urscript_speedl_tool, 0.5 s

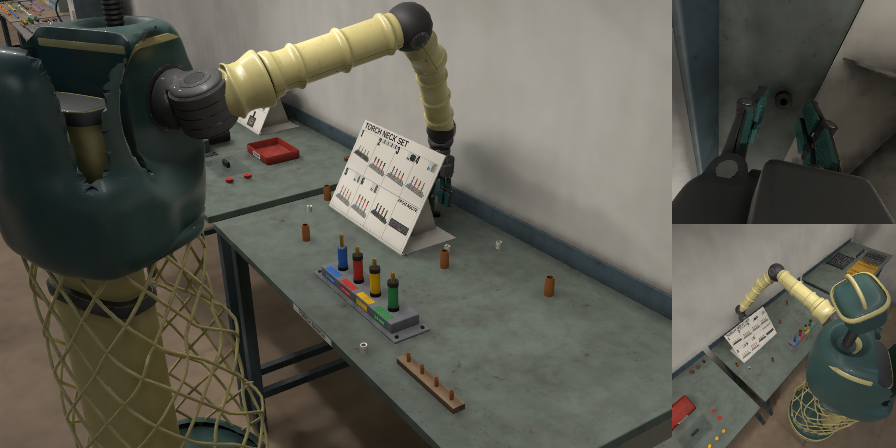R 262 909 2050, -6 100 -3, -86 -7 -50, 48. Base. Camera 957, -2 43 90, 100 5 0

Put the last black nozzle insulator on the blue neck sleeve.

speedl(in_tool([0.001, -0.002, 0.042, -0.01, 0.00, 0.00]), a=5)
rq_move(169)
set_base([0.000, 0.000, 0.000])
